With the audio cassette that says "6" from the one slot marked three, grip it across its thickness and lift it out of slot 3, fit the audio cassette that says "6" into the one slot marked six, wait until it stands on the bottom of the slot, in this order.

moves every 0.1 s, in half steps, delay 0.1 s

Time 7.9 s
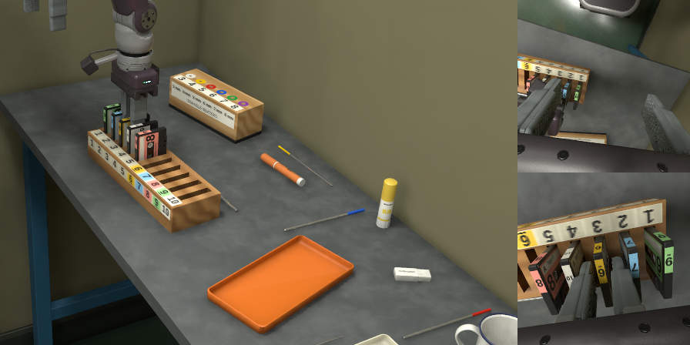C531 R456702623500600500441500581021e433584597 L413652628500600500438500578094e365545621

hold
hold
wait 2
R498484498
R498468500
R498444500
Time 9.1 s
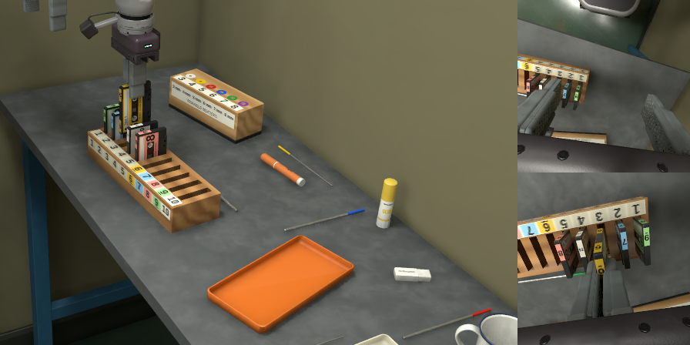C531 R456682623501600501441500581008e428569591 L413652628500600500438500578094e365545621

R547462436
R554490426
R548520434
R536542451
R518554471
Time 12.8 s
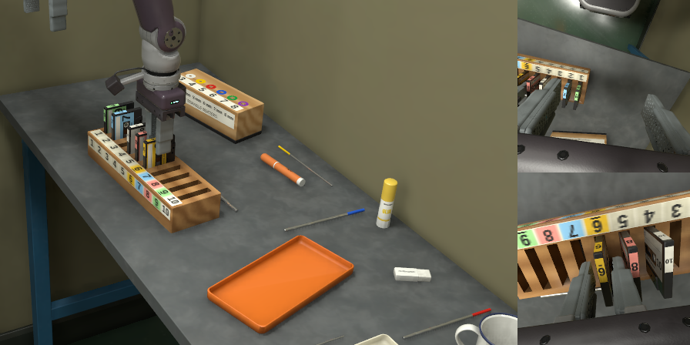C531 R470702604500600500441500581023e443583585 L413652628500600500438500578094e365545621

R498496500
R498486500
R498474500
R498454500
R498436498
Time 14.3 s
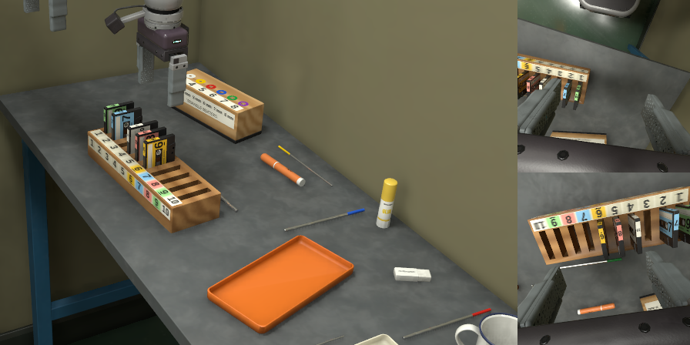C531 R469673605500600501441499581094e434562578 L413652628500600500438500578094e365545621

hold
hold
hold
hold
hold
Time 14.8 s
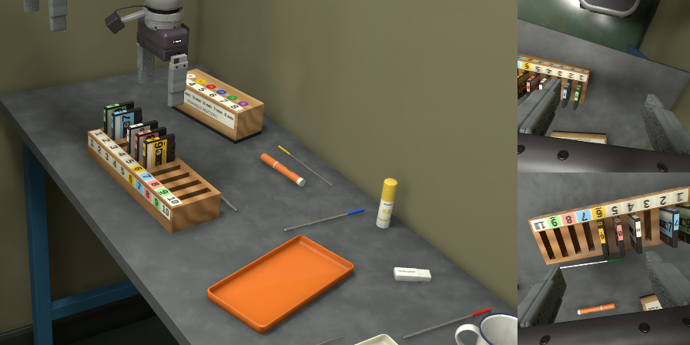C531 R470673605500600501441499581094e434562578 L413652627500600500438500578094e365545621

hold
hold
hold
hold
hold
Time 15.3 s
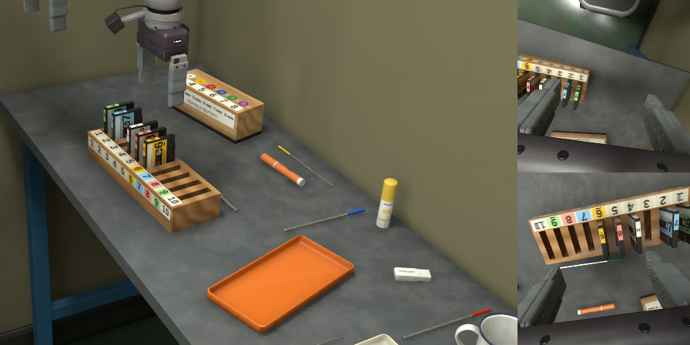C531 R470673605500600501441499581094e434562578 L413652627500600500438500578094e365545621

hold
hold
hold
hold
hold
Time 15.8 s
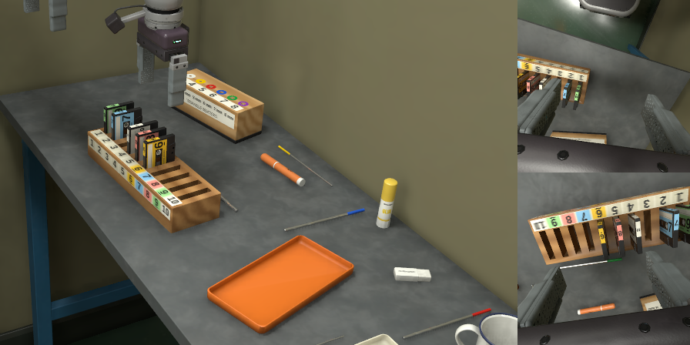C531 R470673605500600501441499581094e434562578 L413652627500600500438500578094e365545621

done
